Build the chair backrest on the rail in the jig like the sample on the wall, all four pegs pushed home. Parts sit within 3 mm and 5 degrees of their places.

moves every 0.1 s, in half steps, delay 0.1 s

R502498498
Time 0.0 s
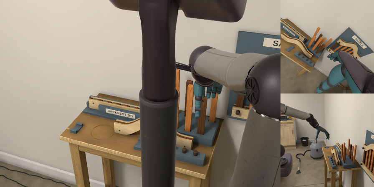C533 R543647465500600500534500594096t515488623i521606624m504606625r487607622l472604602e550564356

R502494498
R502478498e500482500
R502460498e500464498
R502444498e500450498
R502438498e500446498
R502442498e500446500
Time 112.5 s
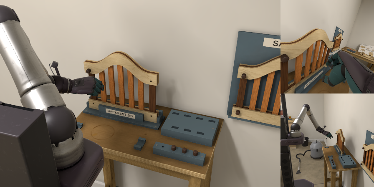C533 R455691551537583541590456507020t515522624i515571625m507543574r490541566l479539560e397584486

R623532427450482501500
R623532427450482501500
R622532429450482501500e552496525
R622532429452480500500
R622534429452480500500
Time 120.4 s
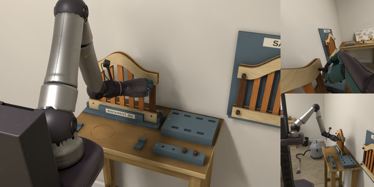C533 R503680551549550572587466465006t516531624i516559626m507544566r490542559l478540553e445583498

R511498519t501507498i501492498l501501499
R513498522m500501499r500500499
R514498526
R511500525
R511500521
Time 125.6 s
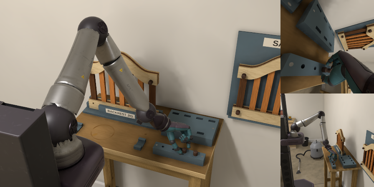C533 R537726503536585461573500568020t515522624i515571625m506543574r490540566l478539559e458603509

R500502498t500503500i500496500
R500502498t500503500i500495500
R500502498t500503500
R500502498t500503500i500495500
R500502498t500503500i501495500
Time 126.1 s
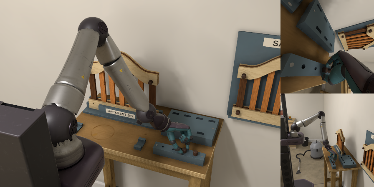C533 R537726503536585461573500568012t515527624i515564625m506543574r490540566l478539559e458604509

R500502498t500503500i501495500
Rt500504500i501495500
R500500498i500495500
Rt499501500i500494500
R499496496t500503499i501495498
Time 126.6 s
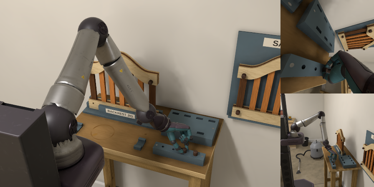C533 R537726503536585461573500568007t515530624i515560626m506543574r490540566l478539559e458604509

R499482496t501508498i502492497m500500498r500500498l501500498
R500466498t501511497i501491496m500500497r500500497
R500446498t500506498i500495498m500500497l501501497
R496434501502500500500t500505499i500496499m500500497r500500497
R477432509510506503500m500500497r500500497l500500498
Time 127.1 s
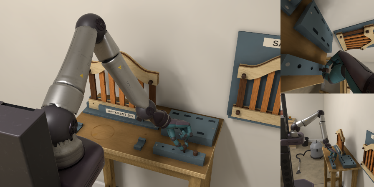C533 R537718503536585462573500568006t515530624i516559626m506544570r491540562l479540556e455598507

R453442522521512505500m500500497l500500498
R419462541535520507500m500500497r499501498
R394482555545526508500
R377496563552528509500
R371502564554530511500
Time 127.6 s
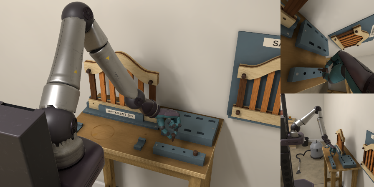C533 R521712512528593478581488557006t515530624i516559626m507544567r490541560l479540554e445588502

R369504564556530511500
R369504564556532511500
R369506564556532511500e455496496
R369506564556530511500e454502500
R369506562556530511500
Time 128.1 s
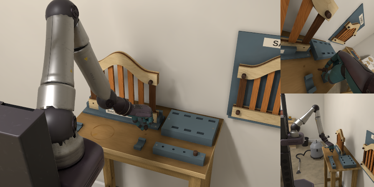C533 R492714528520597515593477528006t515530624i516559626m507544567r490541560l479540554e435586501

R369508564556530511500
R367508564556530513500
R367510564556530511500
R367508564556530511500
R367510564556530511500
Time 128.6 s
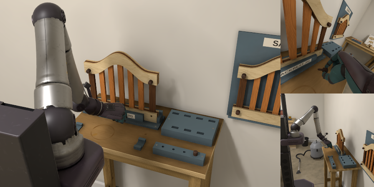C533 R468715542520588544597478501006t515530624i516559626m507544567r490541560l479540554e423591503

R367510564556530513500
R367510564556530513500
R365510564556530511500
R370514566556530511500e422574508
R384524568552528509500
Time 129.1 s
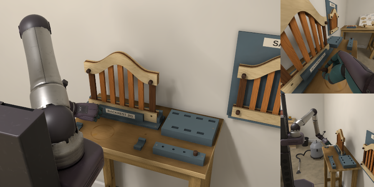C533 R441716557526567570596490474006t515530624i516559626m507544567r490541560l479540554e409602506

R408538569543522508500
R448550565529514506500
R486554562
R510540557t502505499i501495498
R519522552t502506499i501494498r500501499l500501499
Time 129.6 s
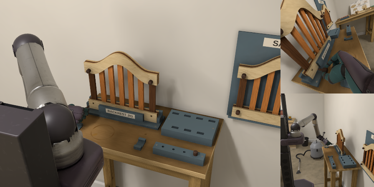C533 R430725571532553579593500463006t515530624i516559626m507544567r490541560l479540554e403619509

R517508534500500500500t501505499i501496499
hold
R505500505
R502498500
hold
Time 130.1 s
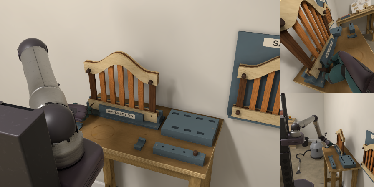C533 R432726575532553579593500463006t516530624i516559626m507544567r490542559l478541553e405622511

hold
R502498502
R505500505
R505500507
R505500509
R505498507
R505498507
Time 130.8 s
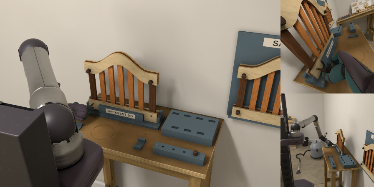C533 R433726577532553579593500463006t516530624i516559626m507544567r490542559l478541553e405623511

R505498507
R505498507
hold
hold
hold
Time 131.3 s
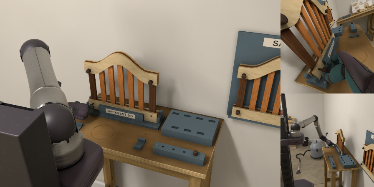C533 R433726579532553579593500463006t516530624i516559626m507544567r490542559l478541553e406623511

hold
R504498501500498500500t500506498i500494498
R507496505498496500500m500501499r500500499
R510496511t500508498i501492497m500501498
R510496517498496502500i501492498r500501499l501500499
R511498519r500501499
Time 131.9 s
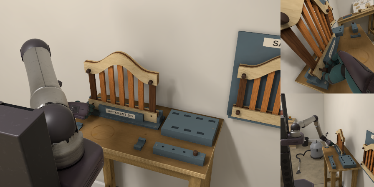C533 R434726580530554579593500464006t515530624i516559625m507545566r490542559l478541553e407623512

R510498517
R508498513500498500500
R506498511
hold
hold
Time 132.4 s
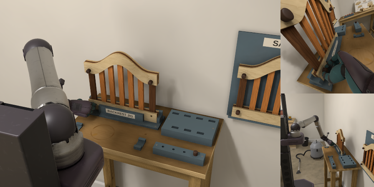C533 R436726584529554579594500465006t515531624i516559626m507545565r490542558l479541552e409623512

Rt501509498i502490497m500500499r500500499l500500499
Rt501511497i502489496m500500498
Rt501512497i502487496r500501498l500501499
Rt501514496i502486495
R502498500t501507498i501493498r500500499
Rt500499500i500501500m500500501r500499501l500499501
R502498498t500498500i500502500
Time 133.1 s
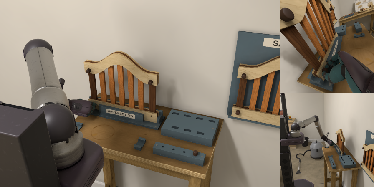C533 R436726584529554579594500465006t515531624i516559626m507545563r490543556l478542551e409623512

Rt500496500i500505500
R501498494t500494500i499510500m500500502r500499502l500500501
R498498488t500494500i499511500m500498504r500499504l501499504
R492496473498500500500t500499500i499509499m500499503l500499503
R486492453496498499500i500504500m500498505
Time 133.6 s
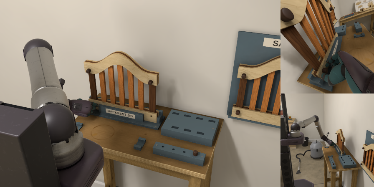C533 R435726582529554579594500466018t515524624i515569625m507543567r490541561l478540555e408623512

R485478433486492498500i500501500r500500502l500500502e483452482
R489454415471484494500i500498500m499500506
R514442405457476492500i500497500m500500502r500500502
R547442401448472489500m500501502r500500502l500500502
R584456406446470489500m500501501
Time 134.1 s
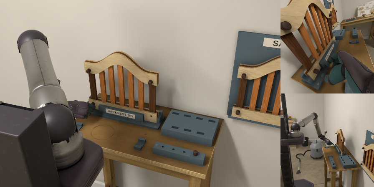C533 R434720568524566571597492475015t515525624i515569625m506542573r490541563l478540557e409606507

R610470415448472489500r500500502
R625482421452474490500l501500501
R629488424455476492500r500500502
R631490426455478492500r500499501l501499501
R631490426457478492500e561460488
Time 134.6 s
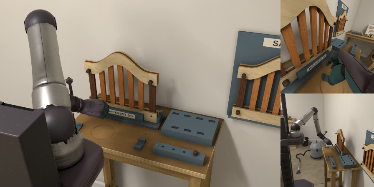C533 R456716551518586549598480499015t515525624i515568625m506543574r490541566l479540559e422592504

R631492426457478492500m500500501e557468488
R631492426457476492500
R632492428456476490500
R632492428456476490500
R630494428456476490500
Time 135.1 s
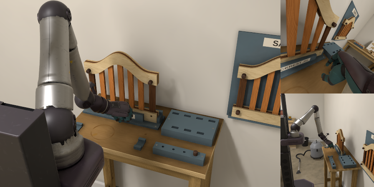C533 R485715535518596521594477524015t515525624i515568625m506543574r490540566l479539560e434586502

R630494428457476492500
R629494426457478492500
R630494428457478492500
R630494428457476492500
R630494428456476490500
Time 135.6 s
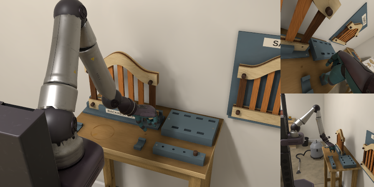C533 R509714521522598496588482543015t515525624i515568625m506543574r490540566l479539560e447586500

R629496426456476490500
R629496426456476490500
R628498428457476492500
R626500429458478491500
R605518440465480493500
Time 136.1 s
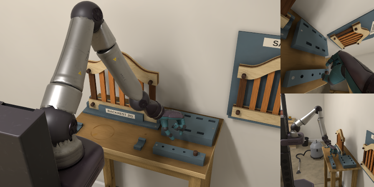C533 R535713506530591472578493562015t515525624i515568625m506543574r490540566l479539560e460590500

R575544456475486493500
R541562474485492496500
R517568488
R505556495
R500534498
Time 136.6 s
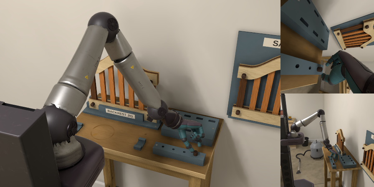C533 R548723499536585461573500568015t515525624i515568625m506543574r490540566l479539560e468601504

hold
hold
hold
R500500498
Rt500505500i500495500
R500500498
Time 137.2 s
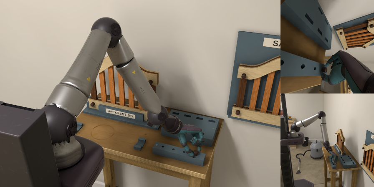C533 R548726499536585461573500568012t515528624i515566625m506543574r490540566l479539560e469603505

Ri500495500
R500502498t499504500i500495500
Rt500504500i501495500
R500502498t500504500i501495500
R500502498t501503499i501496499m500500499
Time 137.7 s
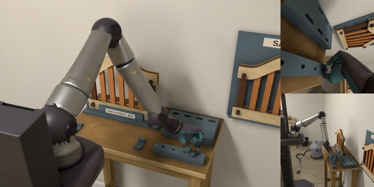C533 R548726499536585461573500568006t515531625i516561626m506543574r490540566l479539560e469603505

Rt501507498i501493497m500500498r500501498l500500498
R500500498t501511496i501489495m500500497r500500497
R500498498i501490496m500500497l501500497
R500494498t501511497i501489497m500500497r500500497
R500480498m500500497r500500497l501501497
R500464498i502489497m500500497r500500497
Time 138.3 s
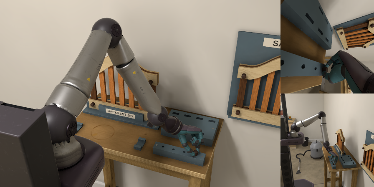C533 R548725498536585461573500568005t515532624i516560625m507543570r491540562l479539556e469603505

R500446498
R496434501502500500500m500500497r500500497l500500498
R487434506510506503500
R474442516523514505500m500500497r499501497l500500498
R457462526542522509500
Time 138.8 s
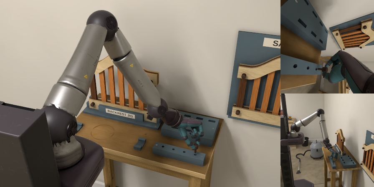C533 R546714500534587464575498566005t515532624i516560625m507544566r491540558l479540553e465592500

R444482536556530511500m500500497l500501499
R433498541564536512500
R427504544568538513500
R425506546570538513500t502511497m500501499r500502499l500501499
R425506546570538513500
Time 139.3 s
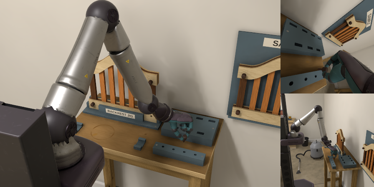C533 R534713508524597493587482545005t515532624i516560625m507544563r490541557l479541552e471584492

R425508546570538513500
R423508547571538515500
R421510545573538515500
R422510547573538515500
R421512545573538515500
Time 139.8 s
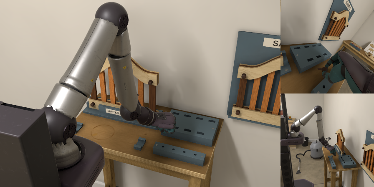C533 R517715521519590540597477505005t516532624i516560625m507545563r490542556l478542551e478589491

R422512547570538513500
R422514547570540513500
R422516549570538513500
R432528551564534512500
R447540556554528511500
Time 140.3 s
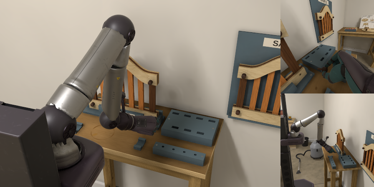C533 R502717532527564572595492471005t516532624i516560625m507545563r490542556l478542551e480603499

R473552558535520507500
R498554559
R514542557508504501500
R519524552e507528505
R515510534
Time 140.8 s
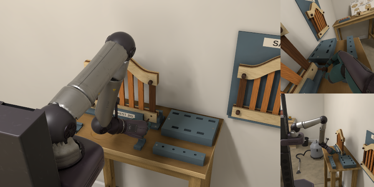C533 R500725544532553579593500462005t516532624i516560625m507545563r490542556l478542551e480617505

hold
R503498506
hold
hold
hold
